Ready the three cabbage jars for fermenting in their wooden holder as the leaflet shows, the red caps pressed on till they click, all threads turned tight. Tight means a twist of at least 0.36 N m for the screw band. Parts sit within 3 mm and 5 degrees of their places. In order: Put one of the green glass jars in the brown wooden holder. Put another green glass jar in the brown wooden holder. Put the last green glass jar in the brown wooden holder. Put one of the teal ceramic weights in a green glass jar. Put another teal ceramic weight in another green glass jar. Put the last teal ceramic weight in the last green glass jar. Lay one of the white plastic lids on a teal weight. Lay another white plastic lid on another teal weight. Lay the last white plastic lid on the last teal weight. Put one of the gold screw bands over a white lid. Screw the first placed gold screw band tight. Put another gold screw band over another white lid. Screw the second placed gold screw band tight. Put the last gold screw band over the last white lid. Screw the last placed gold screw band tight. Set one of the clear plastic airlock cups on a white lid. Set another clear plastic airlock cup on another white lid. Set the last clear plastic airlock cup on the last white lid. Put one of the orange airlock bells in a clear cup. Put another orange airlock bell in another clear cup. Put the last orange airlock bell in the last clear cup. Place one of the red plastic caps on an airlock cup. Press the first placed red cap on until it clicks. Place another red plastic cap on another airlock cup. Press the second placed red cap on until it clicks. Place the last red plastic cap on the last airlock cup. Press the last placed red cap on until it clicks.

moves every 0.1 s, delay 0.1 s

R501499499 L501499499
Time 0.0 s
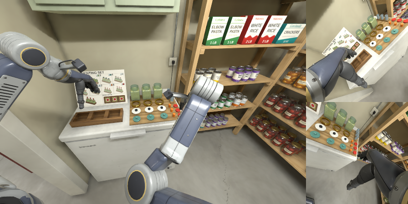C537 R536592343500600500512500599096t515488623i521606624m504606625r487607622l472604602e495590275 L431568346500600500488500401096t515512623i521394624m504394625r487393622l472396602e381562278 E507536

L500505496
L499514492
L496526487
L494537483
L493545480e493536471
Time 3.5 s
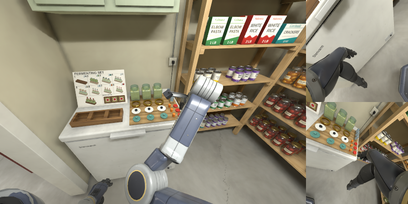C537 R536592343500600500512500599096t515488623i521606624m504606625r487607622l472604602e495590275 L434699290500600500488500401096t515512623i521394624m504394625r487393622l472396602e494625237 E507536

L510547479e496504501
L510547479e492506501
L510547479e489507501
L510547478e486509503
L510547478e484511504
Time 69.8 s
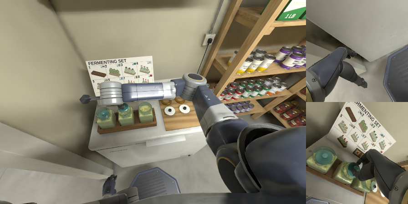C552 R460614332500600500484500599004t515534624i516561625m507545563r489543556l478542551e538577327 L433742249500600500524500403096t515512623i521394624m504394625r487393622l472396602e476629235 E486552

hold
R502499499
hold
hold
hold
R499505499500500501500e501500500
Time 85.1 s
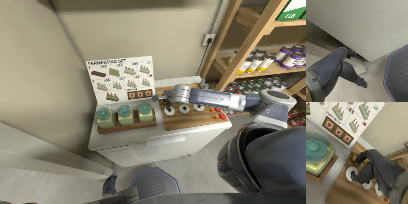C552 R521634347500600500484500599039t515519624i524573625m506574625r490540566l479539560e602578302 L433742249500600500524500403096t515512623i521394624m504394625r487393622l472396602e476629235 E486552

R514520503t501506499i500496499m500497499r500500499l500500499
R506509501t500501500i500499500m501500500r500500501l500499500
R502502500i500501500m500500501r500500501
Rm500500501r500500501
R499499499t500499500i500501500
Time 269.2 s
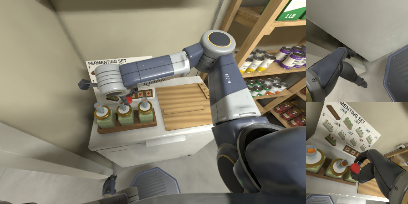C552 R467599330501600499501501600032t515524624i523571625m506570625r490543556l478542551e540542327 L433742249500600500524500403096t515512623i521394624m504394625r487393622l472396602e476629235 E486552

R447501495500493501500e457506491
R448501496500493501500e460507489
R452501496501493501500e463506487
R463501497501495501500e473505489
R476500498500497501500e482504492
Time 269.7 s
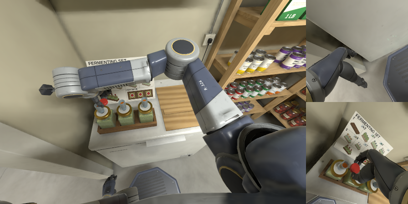C552 R438600328501600499488501599032t515524624i523571625m506570625r490543556l478542551e517545321 L433742249500600500524500403096t515512623i521394624m504394625r487393622l472396602e476629235 E486552

R490500499500498501500
R499500499
hold
hold
hold
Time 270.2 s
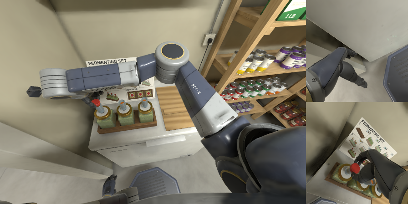C552 R431601327500600499484501599032t515524624i523571625m506570625r490543556l478542551e512546319 L433742249500600500524500403096t515512623i521394624m504394625r487393622l472396602e476629235 E486552

hold
R502500499
hold
R502499499
hold
hold
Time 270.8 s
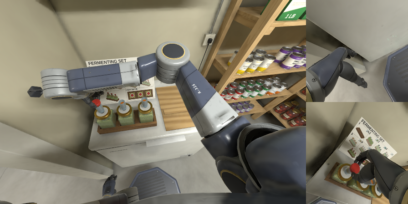C552 R431601327500600499484501599032t515524624i523571625m506570625r490543556l478542551e512546319 L433742249500600500524500403096t515512623i521394624m504394625r487393622l472396602e476629235 E486552

hold
R501502495507500499500
R502504491513500499500
R502504491515500500500
R501504494514500501500
R501503498509500501500
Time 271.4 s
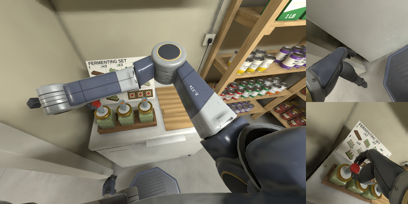C552 R432602325500599515484486598032t515524624i523571625m506570625r490543556l478542551e509546317 L433742249500600500524500403096t515512623i521394624m504394625r487393622l472396602e476629235 E486552

R501501501
R501500503500501500500
R501500504497501500500
R500501503492500499500e505499503
R500502503487500498500
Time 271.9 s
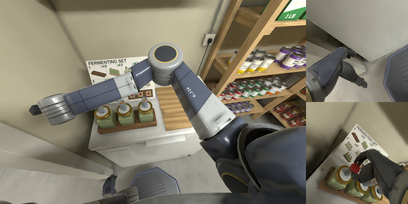C552 R432603326500598521485480597032t515524624i523571625m506570625r490543556l478542551e508546317 L433742249500600500524500403096t515512623i521394624m504394625r487393622l472396602e476629235 E486552

R501502503485500497500
R501503502486500498500
R501502501491500499500
hold
hold
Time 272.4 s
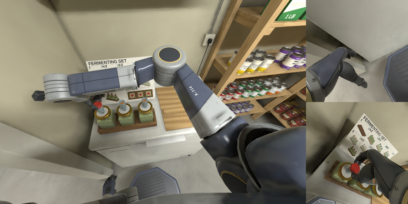C552 R432605327504600498485503599032t515524624i523571625m506570625r490543556l478542551e511549319 L433743249500600500524500403096t515512623i521394624m504394625r487393622l472396602e476629235 E486552

Rt500513497i499494499m500494498
Rt500504499i500498499m500498499
Rt500499500i500501500m500501500
Rt500498500i500502500m500502500
Rt500497500i500503500m500503500
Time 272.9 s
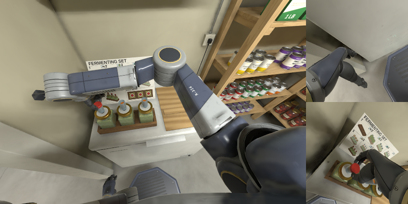C552 R432605327504600497485503599035t515522624i524572625m506572625r490543556l478542551e511549319 L433743249500600500524500403096t515512623i521394624m504394625r487393622l472396602e476629235 E486552

Rt500497500i500504500m500504500
Rt500496500i500502500r500499501l500500501
Ri500501500r500498504l500499504
R501498499r500499503l500499503
R501494498501500501500r500499506l501498505
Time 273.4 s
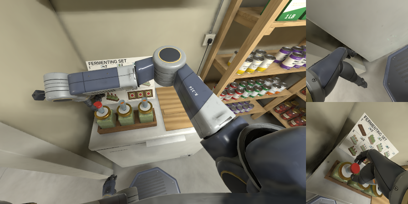C552 R432605327504600497485503599043t514518624i524576625m506576625r490542558l478541553e511549319 L433743249500600500524500403096t515512623i521394624m504394625r487393622l472396602e476629235 E486552

R501489498502500502500i500501500l500499503
R502490498503500502500l500500503
R503493497504500503500r500500502l500500502
R502496498r500500502
Rr500500502
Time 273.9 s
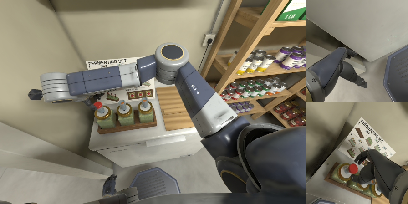C552 R432601327500600502485498599044t514517624i524576625m506576625r490541564l478540558e512547319 L433743249500600500524500403096t515512623i521394624m504394625r487393622l472396602e476629235 E486552

Rl501500501
Rt501504500i500496500m500496500r500499501
Rt501512500i500489500m500488500
Ri500489500
Rt500511500i500489500m500489500
Rt500502500i500499500m500499500
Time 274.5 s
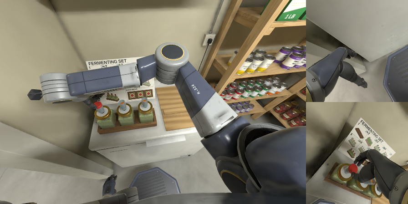C552 R432601327500600502485498599025t515527624i524567625m506566625r490540566l479540559e512547319 L433743249500600500524500403096t515512623i521394624m504394625r487393622l472396602e476629235 E486552

Rt500507498i499497499m500496499r500501498l500500499
Rt500501500i500499500m501500500r500501500l500499501
Rt500504499i500496500m500496499r500500499l500499500
Rt499499501i501499501m500499501r500500501l500500501
Rt500502500i500499500m500498500
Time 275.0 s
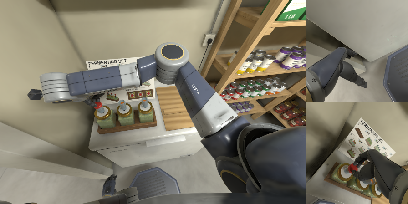C552 R432601327500600502485498599013t515533624i524562625m507561625r490541565l479539559e512547319 L433743249500600500524500403096t515512623i521394624m504394625r487393622l472396602e476629235 E486552

R501500499t501508498i499496499m500496499r500500498l500501498
R501503499t500500501i500499500m500501500r500500501l501500500e499498499
R501507499r500500501l500500501
R501507499m500502501
R502509499t499496500
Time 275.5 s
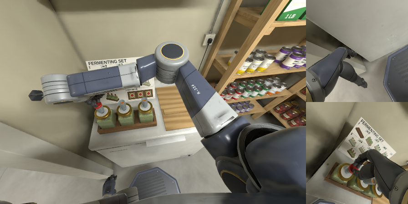C552 R432602327500600502485498599008t516536624i523559625m506560625r490540566l479539559e512546319 L433742249500600500524500403096t515512623i521394624m504394625r487393622l472396602e476629235 E486552

R501512499t499495501i500502501m500501501
R501514499
R501516498t499494502i500503501
R502517498m500502501
Rt499493502
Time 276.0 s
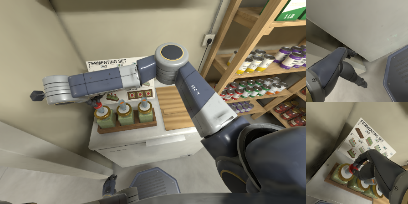C552 R431603328498600503485496599008t515536623i523559625m506560625r490541566l478539560e511547320 L433742250500600500524500403096t515512623i521394624m504394625r487393622l472396602e475629236 E486552

R501518499t499492502i501503501
Rt499491502
Rt499490502i501504501
R501516499
R501508499t499489502
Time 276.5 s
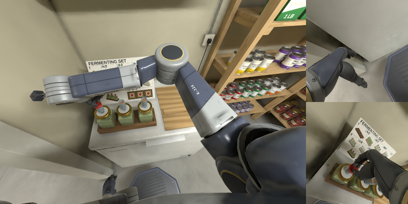C552 R431603328498600503485496599008t515536623i523559625m506560625r490541566l478539560e511547320 L433742250500600500524500403096t515512623i521394624m504394625r487393622l472396602e475629236 E486552

R504497499498500498500t499484502i501510500m501507501
R517487501498501499500t499473501i502520500m501518501e514490505
R532478504499504500500t500478499i500523499m500521500e526484509
R546484505499506500500t501491499i499512500m499513499e535488512
R553495506499507500500t501500500i499503500m499504499e542493513
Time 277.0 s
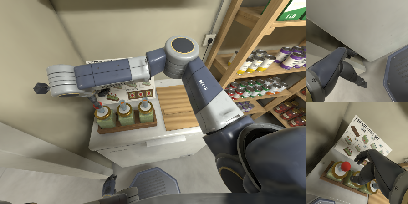C552 R441597328500600501489499599055t515511624i524581625m507579626r490541566l478539560e518543321 L433742249500600500524500403096t515512623i521394624m504394625r487393622l472396602e477629235 E486552

R555502507500507500500t500503500i500498500e544496511
R555503508500507499500e546498509
R554502508499507499500t500501500i500499500e547499506
R554502507500508499500e546497502
R554502507500508499500e547498499
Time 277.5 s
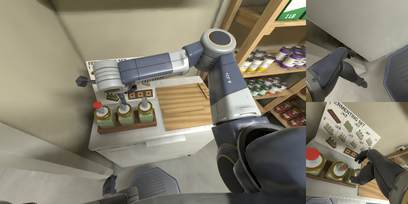C552 R471598332500600500503500600053t515513624i524581625m506580625r490541566l478539560e543541327 L433742249500600500524500403096t515512623i521394624m504394625r487393622l472396602e476628235 E486552

R554503507500507500500e549500495
R554505507500507500500e550500491
R554506507500507499500e549502488
R553508507500508499500e549504485
R552512507500508500500
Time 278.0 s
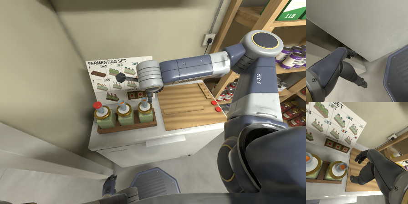C552 R500600337500600501517500599052t515513624i524580625m506580625r490541566l478539560e570541323 L433742249500600500524500403096t515512623i521394624m504394625r487393622l472396602e476629235 E486552

R551515507499507500500
R550517507500507499500
R550519507500508499500
R549520506500508500500
R548521506500507500500
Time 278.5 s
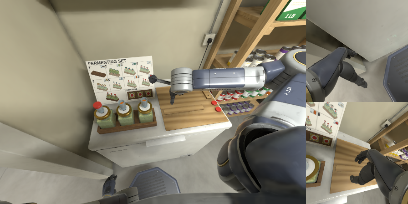C552 R529610341500600500531500595052t515513624i524580625m506580625r490541566l478539560e595547310 L433742249500600500524500403096t515512623i521394624m504394625r487393622l472396602e476629235 E486552

R548521506500507499500e532509465
R549521506501507499500e528506463
R548521507501507500500e524506463
R548521507500508500500e519507466
R548521506500508500500e515508468
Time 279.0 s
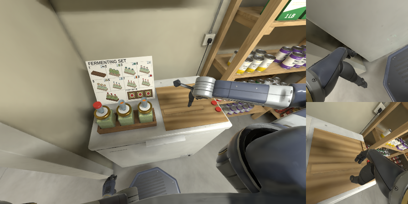C552 R556622345500600500543500590052t515513624i524580625m506580625r490541566l478539560e612552290 L433742249500600500524500403096t515512623i521394624m504394625r487393622l472396602e476629235 E486552

R548521506501507500500e513508469
R549521506501507499500e510508473
R549521506500507499500e508509476
R548521506500508500500e507509478
R548521506500508500500e504510484
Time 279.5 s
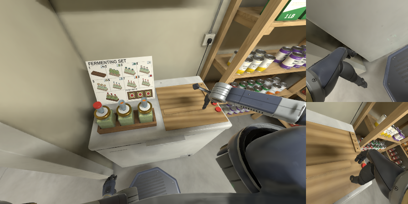C552 R583634349500600499555500583052t515513624i524580625m506580625r490541566l478539560e619557274 L433742249500600500524500403096t515512623i521394624m504394625r487393622l472396602e475629235 E486552

R548520506501507499500e503509487
R547520506501507500500e502509489
R545519506500507500500e501509494
R534514504500505499500e500509498
R522509502501504499500e500507498
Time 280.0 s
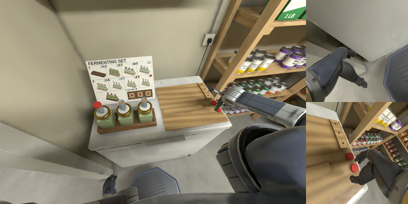C552 R609646353500600499566501575052t515513624i524580625m506580625r490541566l478539560e620562267 L433742249500600500524500403096t515512623i521394624m504394625r487393622l472396602e475629235 E486552

R510504500
R502500499
hold
hold
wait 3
R498498499
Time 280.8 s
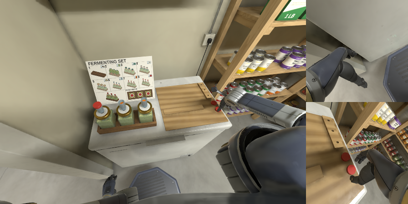C552 R613648353500600500568500573052t515513624i524580625m506580625r490541566l478539560e620564266 L433742249500600500524500403096t515512623i521394624m504394625r487393622l472396602e475629235 E486552

hold
hold
hold
R499506499
R499513499
R499516499500500501500
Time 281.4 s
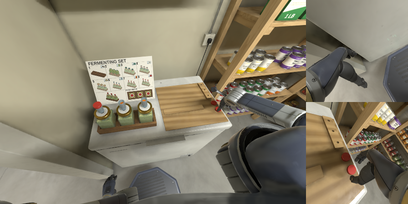C552 R612649354500600500568500573052t515513624i524580625m506580625r490541566l478539560e620565267 L433742249500600500524500403096t515512623i521394624m504394625r487393622l472396602e475629235 E486552

R499514499
R499507499
hold
hold
R500500499t500508500i500492500m500492500
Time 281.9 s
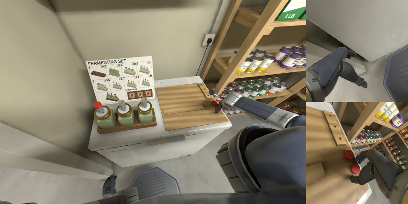C552 R612654354500600500568500573052t515513624i524580625m506580625r490541566l478539560e620569267 L433742249500600500524500403096t515512623i521394624m504394625r487393622l472396602e475629235 E486552

Rt500512500i500488500m500488500
Rt500512500i500488500m500501500
Rt500500499i500502500m500498499
Rt501504498i499502499m500496498r500500498l501500498
Rt501504499i499500499m500494499r500500497
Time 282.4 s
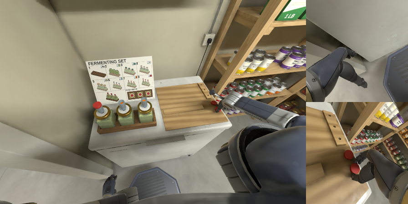C552 R612654354500600500568500573040t515521624i524572625m506579625r490541566l478539560e620569267 L433742249500600500524500403096t515512623i521394624m504394625r487393622l472396602e475629235 E486552

R498494498t501505499l501500497
R496484498500499500500t500505500i500498500m500494499r500500497e501486501
R487475497500497500500t500509499i500494500m500493499r500500497l500500498
R469473494500495500500t501510498i500492499m500494499r500500497l500500498
R456473493500493500500t501508498r500500497l500500498e500487504
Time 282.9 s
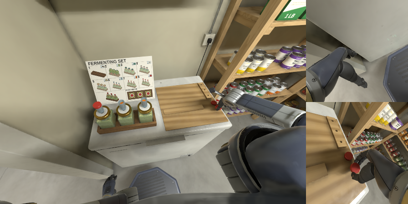C552 R608647353500600500566500575033t515524624i524572625m506572625r490540561l479539556e620564267 L433742249500600500524500403096t515512623i521394624m504394625r487393622l472396602e475629235 E486552

R451475492500492500500t501510498i499492499m500495499r500500497l500501498e498486509
R449476492500491500500t501513498i499492499m500495499l500501498e497489512
R448477492499491500500t502515497i499491499m500494499r500501498l500501498e497490515
R449477492499491500500i499492498l500501498e495492519
R449477492500491500500t502517496i498489498m500492498r499501498l500501498e493491522
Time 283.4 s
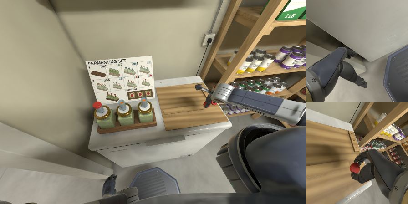C552 R581634349500600500553500585032t515524624i524571626m506571625r491541558l478541553e619558272 L433742249500600500524500403096t515512623i521394624m504394625r487393622l472396602e476629235 E486552

R449477492500491500500t502514497i498490498m500494498e491490526
R449477491500491500500t502516496m500493498r499501499e488492529
R449477492500491501500t502517496i499489498r500502499e485492531
R448478491499491501500e482492534
R449477491500491500500e478491536
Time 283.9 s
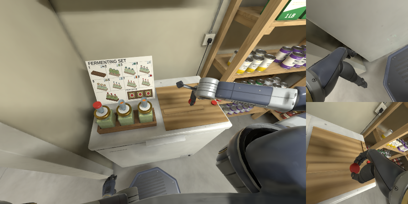C552 R553621345500600500538500593032t515524624i524571626m506570625r490543556l478542551e614553286 L433742249500600500524500403096t515512623i521394624m504394625r487393622l472396602e476629235 E486552

R449477492500491500500e474491537
R449477492500491500500e469491537
R449477491500491500500e467490535
R449477491500491500500e464497534
R449477492500492501500
